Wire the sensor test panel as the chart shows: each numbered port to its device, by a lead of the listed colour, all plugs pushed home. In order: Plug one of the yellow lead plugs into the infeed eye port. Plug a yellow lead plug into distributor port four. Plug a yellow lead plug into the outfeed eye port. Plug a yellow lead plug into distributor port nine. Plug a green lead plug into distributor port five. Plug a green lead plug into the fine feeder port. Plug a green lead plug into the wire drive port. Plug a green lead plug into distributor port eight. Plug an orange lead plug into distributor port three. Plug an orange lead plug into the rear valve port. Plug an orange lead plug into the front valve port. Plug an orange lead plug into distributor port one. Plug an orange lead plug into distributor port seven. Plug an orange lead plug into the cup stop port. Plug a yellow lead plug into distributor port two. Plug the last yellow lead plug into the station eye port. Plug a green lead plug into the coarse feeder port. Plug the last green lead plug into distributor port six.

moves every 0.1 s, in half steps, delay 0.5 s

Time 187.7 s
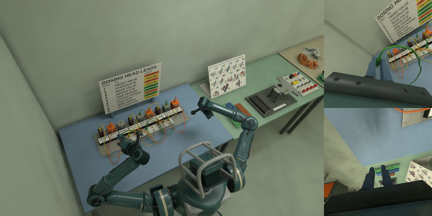C551 R601815489537591520453500588020e647768442 L462761409447542574570570511013e439782338

L489574571513504473500
L475564577514502476500
L467562580513502478500
L462562581513502478500
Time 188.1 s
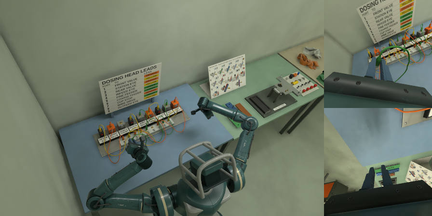C551 R601815489537591520453500588020e647768442 L474784418464547581587548511013e437790336

L461562583515502479500
L463560582514502480500
L463562582513500482500e499520529
L462560581513500484500
